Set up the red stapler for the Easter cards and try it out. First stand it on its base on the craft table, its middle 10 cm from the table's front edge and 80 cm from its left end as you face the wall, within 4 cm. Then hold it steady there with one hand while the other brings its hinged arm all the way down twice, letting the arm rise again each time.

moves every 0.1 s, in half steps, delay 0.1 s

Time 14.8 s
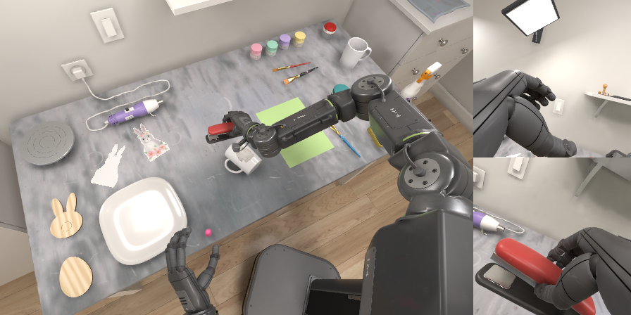C565 R504688362460589520471467590023t515521603i519558605m503558605r490558602l479558591e595631353 L490635265524531592574555462057t513496604i518426605m503425605r490425602l476421590e520657148

R604500409502470497500 L540572537480524538500t500495500i500505500m500505500r500505500l500510502
R604512409502470497500 L540570537480524538500t500495500i500505500m500505500r500505500
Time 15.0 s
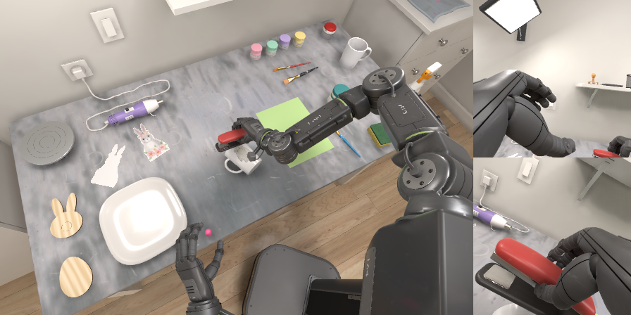C565 R513687355459589518463465586023t515521603i519558605m503557605r490558602l479557591e601626355 L493641268527539588565560454051t513493604i518429605m504428605r490428602l476424591e515653147

R601528412502472497500t502537482l500499500 L538568536480524538500t500496500i500505500m500505500r500505500
R596544415502472497500 L538568536480524538500t500496500i500505500m500505500r500505500l500504500
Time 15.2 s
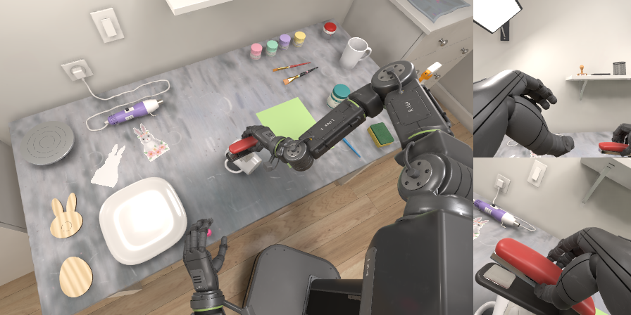C565 R521688347458589515456465582023t515521603i519558605m503557605r490558602l479557591e605621355 L496647271528546584555564446045t513490604i518432605m504431605r490431602l477431592e510650148

R586566425502474497500 L540568537480524538500t500496500i500505500m500505500r500505500l500504500
R574584436500478497500e510532488 L540568537480526538500t500496500i500505500m500505500r500505500l500504500
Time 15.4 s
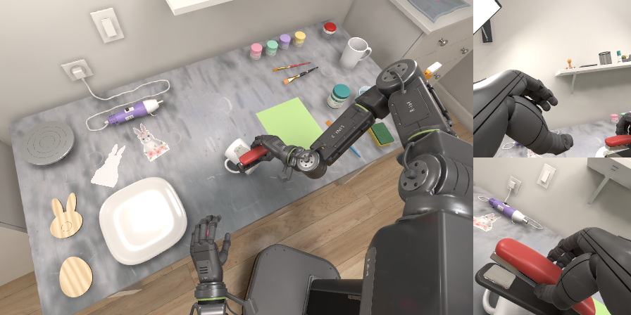C565 R529692340458590513449465578023t515521603i519558605m503558605r490558602l478557591e608620355 L499653274528554579544566439040t513488604i518435605m504434605r490434602l477433592e505646151

R560596448500484497500 L541568538480526538500t500496500i500505500m500505500r500505500l500504500
R545596459 L541568538482526539500t500496500i500505500m500505500r500505500l500504500
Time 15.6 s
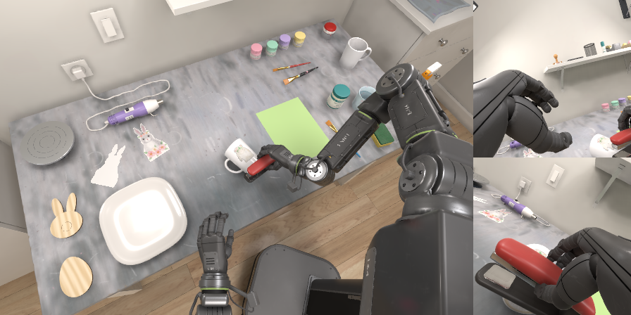C565 R534700335457590511444465575023t514521603i519558605m503557605r490558602l478557591e610622354 L503659278527561574532567433035t513485604i517438605m504437605r490437602l477435592e501644155

R533586468 L543570539482524539500t500496500i500505500m500505500r500505500l500504500
R524572476 L544570541482524539500t500496500i500505500m500505500r500505500l500505500
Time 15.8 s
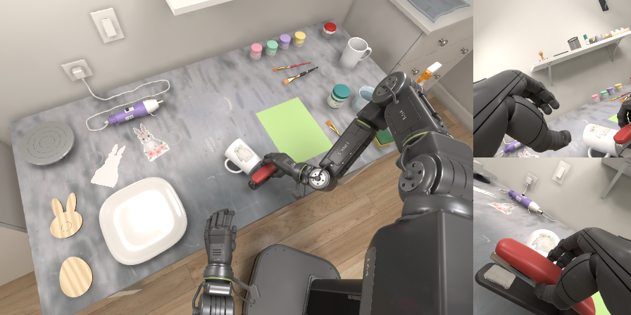C565 R537706333457590510442465574023t514521603i519558605m503558605r490558602l478557591e610627352 L505664280526566570523566429031t513484604i517441605m504440605r490439602l477437592e497641159

R517556485 L546572542480524538500t500496500i500505500m500505500r500505500l500505500
R509540492t501537483l499499500 L548576543480524538500t500496500i500505500m500505500r500505500l500505500
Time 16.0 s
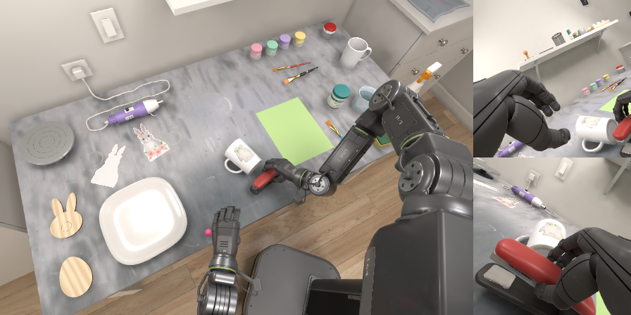C565 R540714331458590509442465573023t514521603i519558605m503558605r490558602l478557591e610632350 L509672285522574564508564423024t513481604i517445605m504444605r490443602l476441592e495641165

R504524495 L549580544480524538500t500496500i500505500m500505500r500505500l500506500
R502510497 L549584547480524538500t500495500i500505500m500505500r500505500l500506500
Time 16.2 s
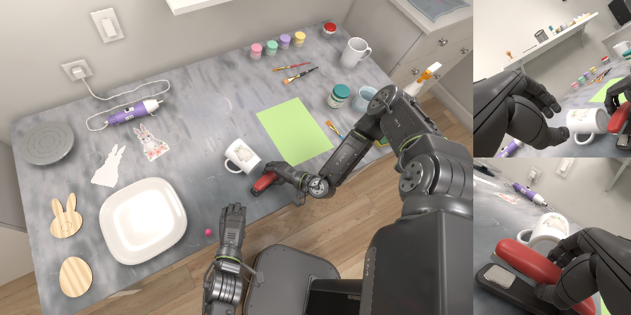C565 R540718330458590509442465574023t514521603i519558605m503558605r490558602l478558592e610635349 L513679288518580558495559420019t513478605i517448605m504447605r490446602l476444592e493640171

Rl500497500 L549582547483522535500t500495500i500506500m500505500r500505500l500506500
L549580544485520532500t500495500i500506500m500505500r500505500l500506500
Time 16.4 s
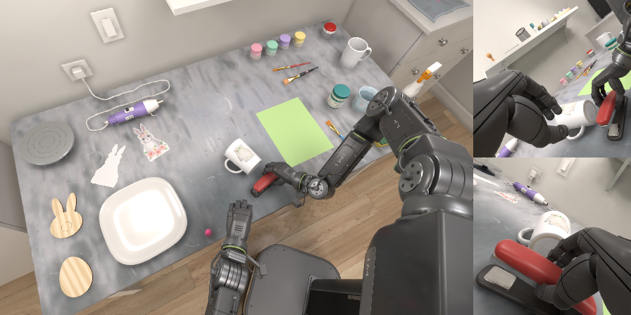C565 R540718330458590509442465573023t514521603i519558605m503558605r490558602l478558592e610636348 L517686292513584552484554417013t513476605i517451606m504450605r490450602l476448592e493641178

L544570538487516526500t499495500i500506500m500505500r500505500l501506500
L536556532491512521500t499495500i500505500m500505500r500505500l501506500
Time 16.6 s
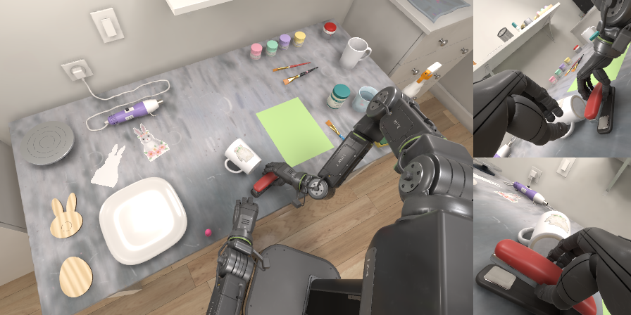C565 R540718330458590509442465573023t514521603i519558605m503557605r490558602l478558592e610636348 L521693296508587548474548416006t513473605i518454606m504453605r490453602l476452592e493642186

R503500500500498500500 L523534519t500495500m500505500r500505500
Lt500495500r500503500
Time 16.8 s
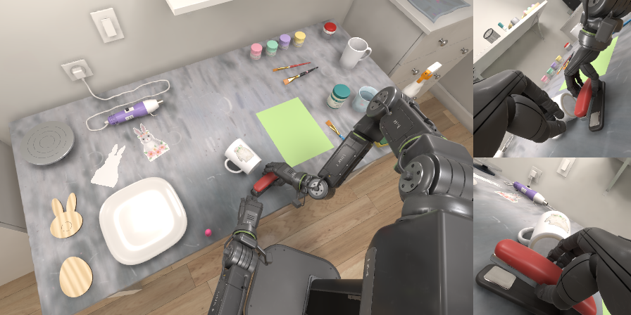C565 R540718330458590509442465573023t514521603i519558605m503557605r490558602l478558592e610636348 L523698299505589545469545416001t512470605i518457606m504456606r490456602l477455592e495643191

L504504501t500495500
Lt500495498i500503499m500502499
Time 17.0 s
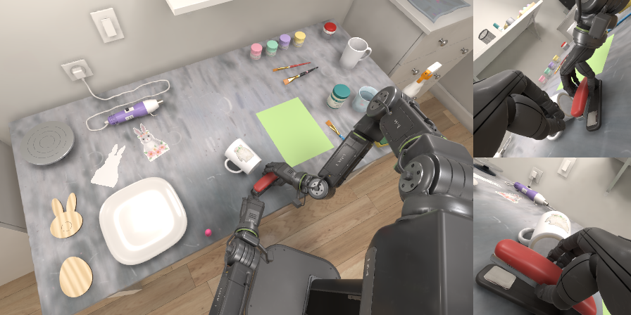C565 R540718330458590509441465573023t514521603i519558605m503557605r490558602l478558592e610636348 L524699299504589545468544416000t512467605i518458606m504458606r490458602l477456592e496644193

Lt502482492i499510496m500505497
Lt503478489i499513494m500506496
Lt502488495i499508497m500503498
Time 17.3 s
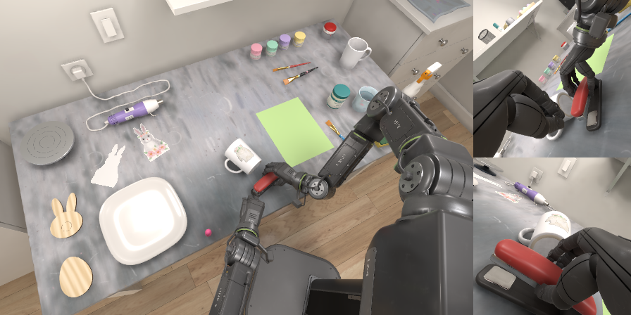C565 R540718330458590509441465573023t514521603i519558605m503557605r490558602l478558592e610636348 L524699299504589545468544416000t512465604i518458605m503459605r490458602l477456592e496644193

Lt501499500i501503499m501500500
L502498497i503503499m501500500
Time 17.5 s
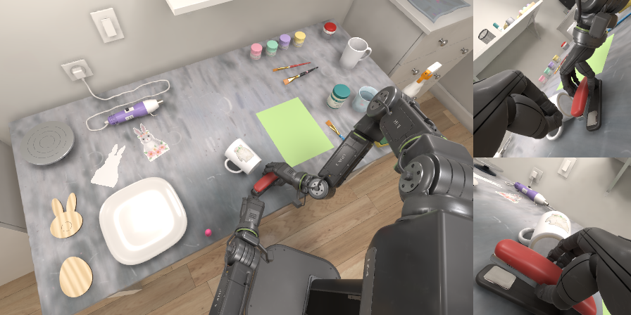C565 R540718330458590509441465573023t514521603i519558605m503557605r490558602l478558592e610636348 L524699299504589545468544416000t511463603i515457606m503460604r490458602l477456592e496644193

Lt501499499
hold
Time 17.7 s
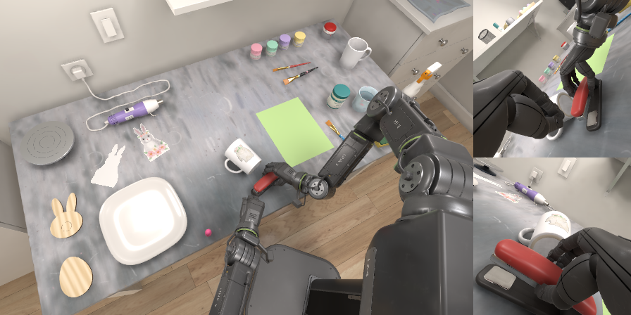C565 R540718330458590509441465573023t514521603i519558605m503557605r490558602l478558592e610636348 L524699299504589545468544416000t512465604i518458605m504459605r490458602l477456592e496644193

hold
hold
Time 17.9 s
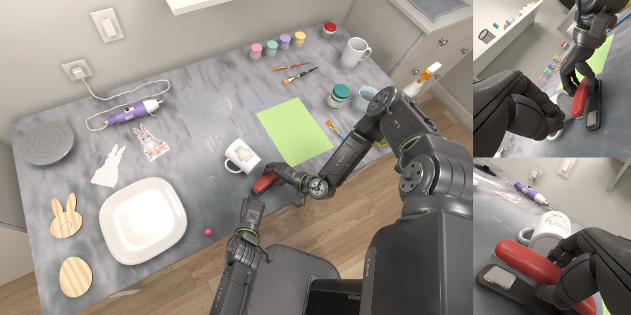C565 R540718330458590509441465573023t514521603i519558605m503557605r490558602l478558592e610636348 L524699299504589545468544416000t512466604i518460605m504459605r490458602l477456592e496644193

R500502500t500529489i498479492m502491497r500496499
Rt500510497i499493498m501497499r500499500l500499500 Li500499500
Rt500499500i500501500m499500500r500501500l500501500
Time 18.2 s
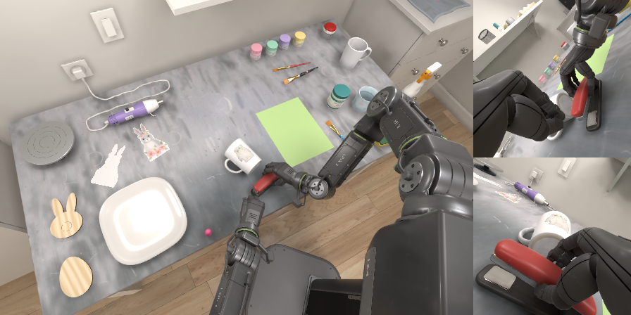C565 R540718330458590509441465573024t514521603i520558605m504558605r490558602l478558592e610636348 L524699299504589545468544416000t512466604i518460605m504459605r490458602l477456592e496644193

Rt500499500i500501500m499501500r500502500l500502500
Rt499499500i500502500m499502500r500502500l500502500 Lt500497499
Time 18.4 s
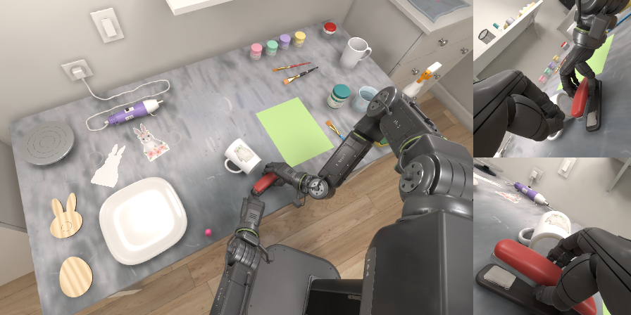C565 R540718330458590509441465573027t514519604i520559605m503558605r490559602l478558592e610636348 L524699299504589545468544416000t512466604i518460605m504459605r490458602l477456592e496644193

Rt499499500i500502500m500503500r500503500l500503500
Rt499495500i500505500m500506500r500506500l499507500
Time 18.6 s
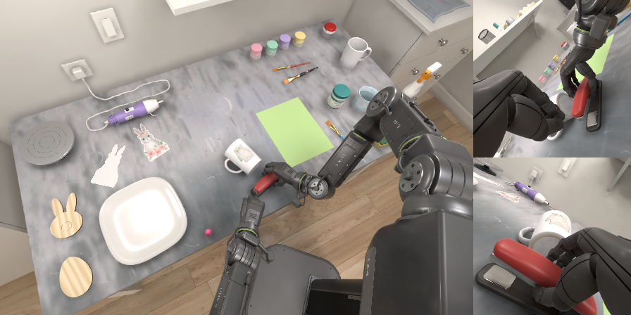C565 R540719330458590509441465573029t514518604i520560605m503559605r490560602l478560592e610636348 L524699299504589545468544416000t512466604i518460605m504459605r490458602l477456592e496644193

R501498498t499490500i499509500m500510500r500510500l499511500
Rm500507500r500507500
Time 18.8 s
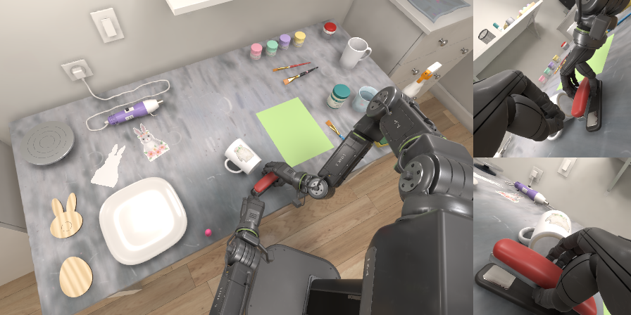C565 R540719330458590509441465573035t514515604i520563605m503563605r490564602l478564592e610636348 L524699299504589545468544416000t512466604i518460605m504459605r490458602l477456592e496644193

Rt499496501i498505500
hold
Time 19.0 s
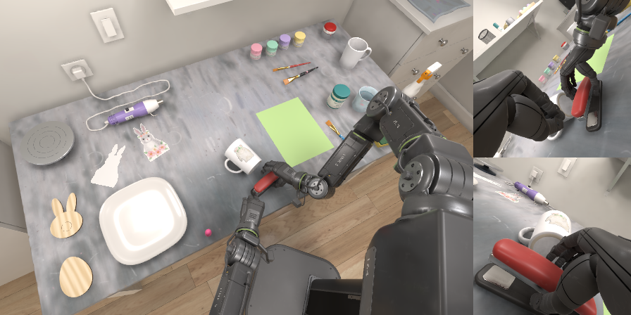C565 R540719330458590509441465573047t513509604i519568605m503568605r490569602l477570592e610636348 L524699299504589545468544416000t512466604i518460605m504459605r490458602l477456592e496644193

Rm501501500
R501498498
Lt500498499
R503498500
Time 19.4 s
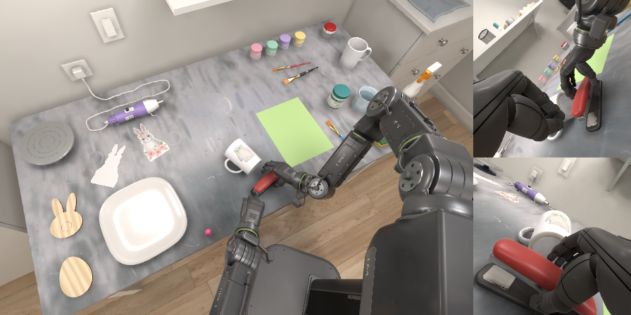C565 R540718330458590509441465573047t513509605i518569605m504569605r490569602l477571592e610636348 L524699299504589545468544416000t512466604i518460605m504459605r490458602l477456592e496644193

R513500506493500499500
R526502516484498498500
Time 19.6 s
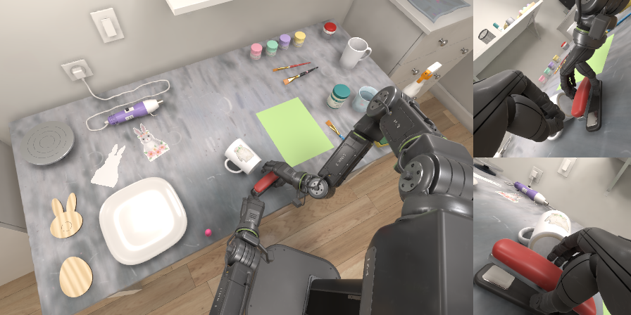C565 R540718330458590509441465573047t513509605i518569605m504569605r490569602l477571592e610636348 L524699299504589545468544416000t511467603i518460605m504459605r490458602l477456592e496644193

R535506523474494494500
R542506528468492492500
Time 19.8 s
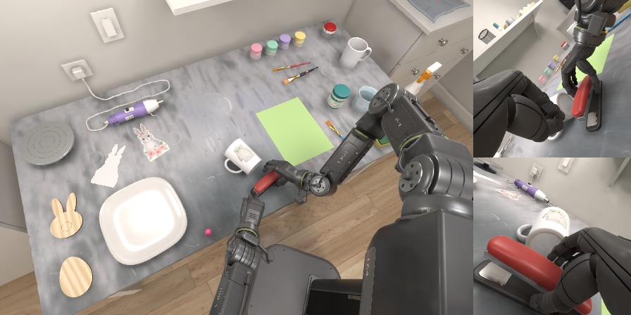C565 R543719331458591504440469574047t513509605i518569605m504569605r490569602l477571592e610634349 L524699299504589545468544416000t511467603i518460605m504459605r490458602l477456592e496644193

R542508528466494491500
R537510527471494492500
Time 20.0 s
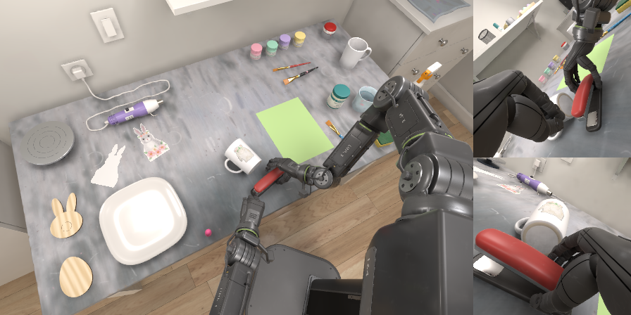C565 R546720334460592494438478575047t513509605i518569605m504569605r490569602l477571592e611629351 L524699299504589545468544416000t511467603i518460605m504459605r490458602l477456592e496644193

R531512522475496493500
R523512519481496495500
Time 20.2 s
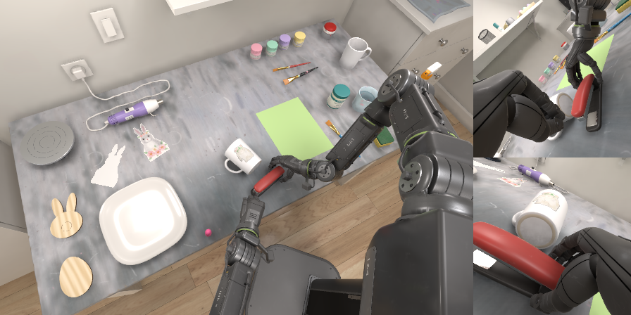C565 R549721336463592486436486576047t513509605i518569605m504569605r490569602l477571592e612624353 L524699299504589545468544416000t511467603i518460605m504459605r490458602l477456592e496644193

R516508512
hold
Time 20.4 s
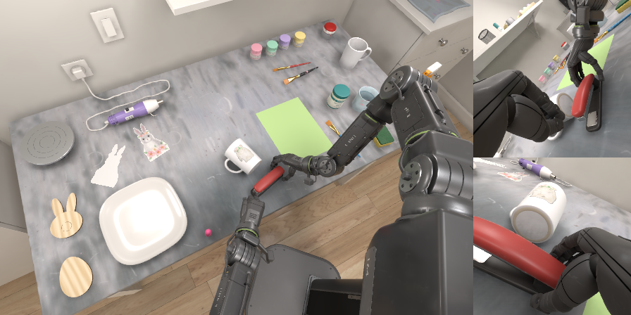C565 R551722337464591480436491576047t513509605i518569605m504569605r490569602l477571592e613622353 L524699299504589545468544416000t511467603i518460605m504459605r490458602l477456592e496644193

R503500500
hold
